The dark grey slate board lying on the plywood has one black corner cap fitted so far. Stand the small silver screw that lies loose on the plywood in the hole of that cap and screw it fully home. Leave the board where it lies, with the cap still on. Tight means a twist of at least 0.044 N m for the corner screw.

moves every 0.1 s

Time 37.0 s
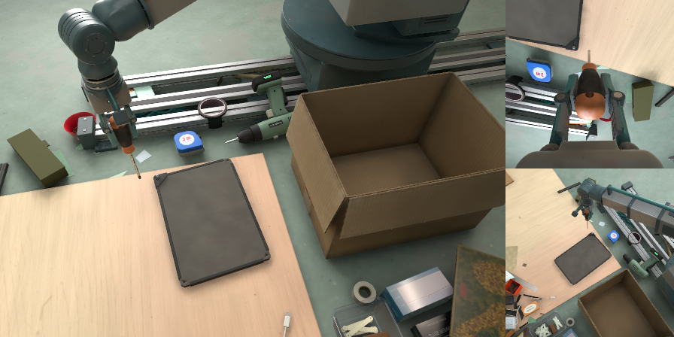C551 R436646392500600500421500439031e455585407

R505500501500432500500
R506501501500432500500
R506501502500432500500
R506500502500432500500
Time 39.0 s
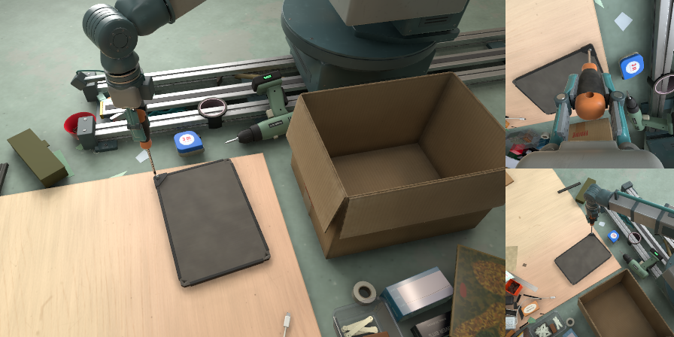C551 R444647397501600499494501600031e463585412

R503502502500444501500
R502504501500466500500
R500507500500486500500
R500508500
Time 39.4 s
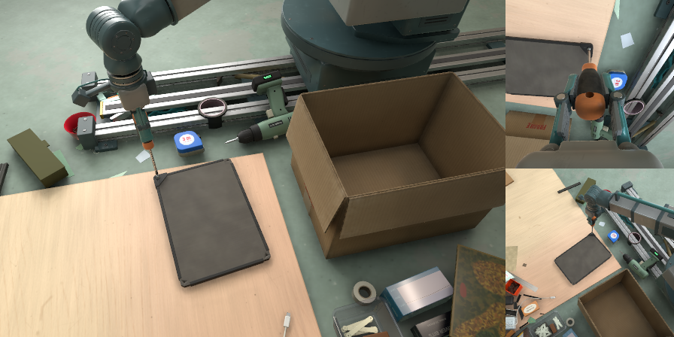C551 R445648397500600500455500589031e464586413

R500507500
R500506500500500500500
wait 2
R500506500500523500500
R501506500500547500500
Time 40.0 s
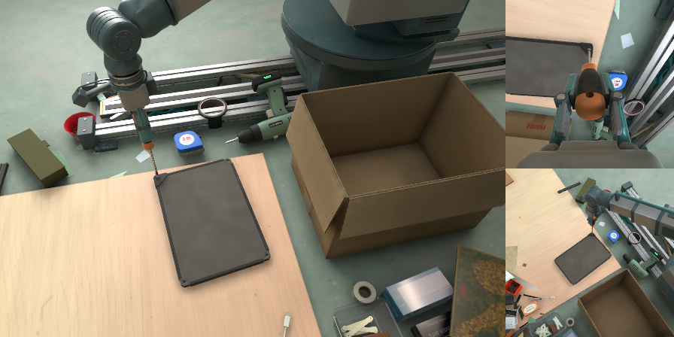C551 R445648397500600500459500591031e464586413

R501506500500565500500
R501506499500570500500
R501506499500570500500
R501506499500571500500
